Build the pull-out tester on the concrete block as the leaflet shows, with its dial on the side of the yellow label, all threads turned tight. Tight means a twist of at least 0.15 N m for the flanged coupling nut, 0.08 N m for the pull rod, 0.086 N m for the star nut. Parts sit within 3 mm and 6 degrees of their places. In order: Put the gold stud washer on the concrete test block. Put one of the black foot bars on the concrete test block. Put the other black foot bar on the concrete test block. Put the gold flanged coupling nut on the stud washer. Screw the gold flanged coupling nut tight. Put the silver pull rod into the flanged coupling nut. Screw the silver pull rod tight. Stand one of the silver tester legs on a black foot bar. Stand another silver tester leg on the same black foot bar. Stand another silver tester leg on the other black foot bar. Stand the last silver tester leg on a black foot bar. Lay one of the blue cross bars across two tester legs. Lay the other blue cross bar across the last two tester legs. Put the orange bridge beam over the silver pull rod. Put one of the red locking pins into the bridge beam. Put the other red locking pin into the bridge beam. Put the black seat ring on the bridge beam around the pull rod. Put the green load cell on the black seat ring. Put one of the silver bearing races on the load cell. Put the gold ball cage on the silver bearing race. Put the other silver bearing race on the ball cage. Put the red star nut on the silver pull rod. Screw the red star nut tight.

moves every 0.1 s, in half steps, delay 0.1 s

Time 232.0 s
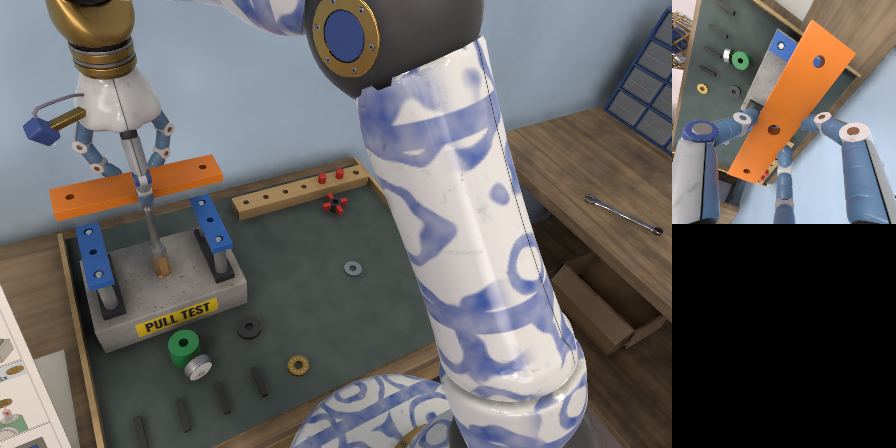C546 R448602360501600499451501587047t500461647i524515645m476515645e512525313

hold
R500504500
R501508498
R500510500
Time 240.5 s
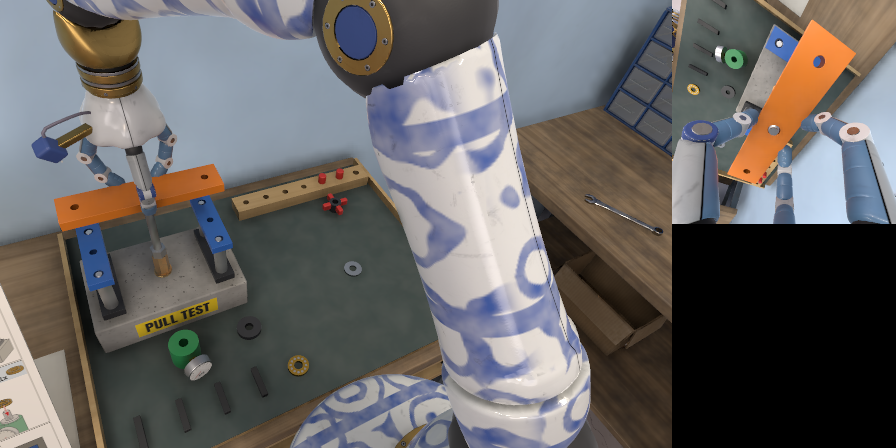C546 R448606360498600503451497587047t500461646i524515645m476515645e513523312

hold
R500500500
R500500500502500501500
R500502500
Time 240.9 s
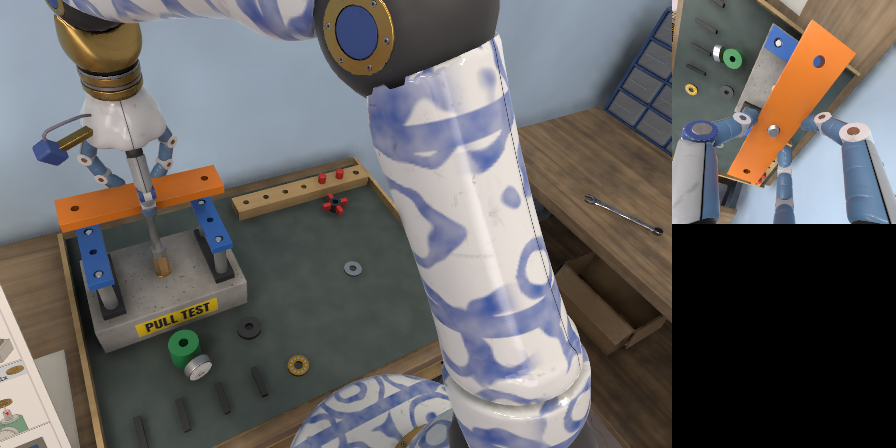C546 R448606360498600504451496587048t500461646i524515645m476515645e513523312

hold
R502502501
hold
R500500500
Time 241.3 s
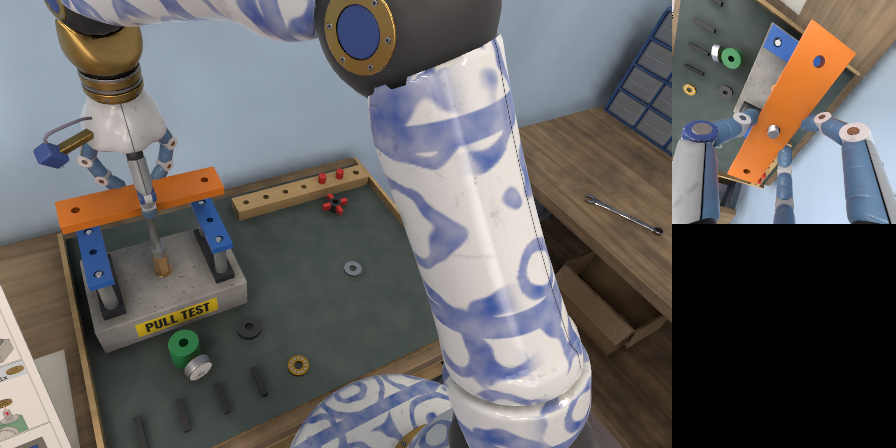C546 R448607360498600505451495587048t500461646i524515645m476515645e513523311

R500500500
R500502500502500501500
hold
R500500500
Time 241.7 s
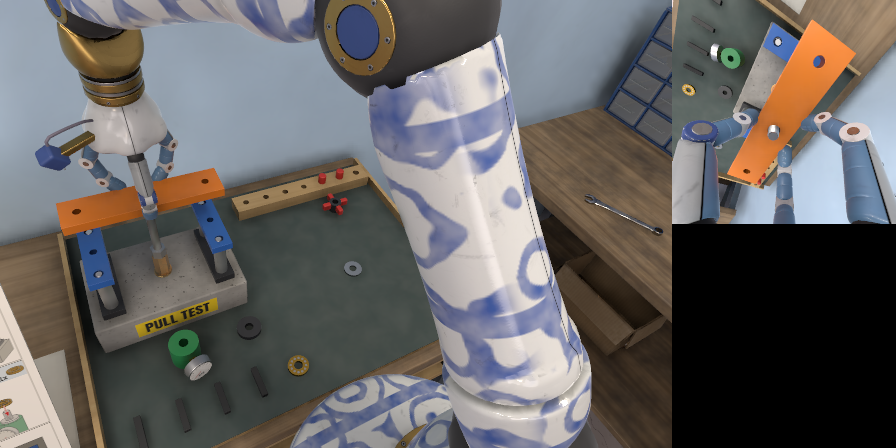C546 R448608360497600505451494587048t500460646i524515645m476515645e513523311

hold
R500502500
hold
R500502500
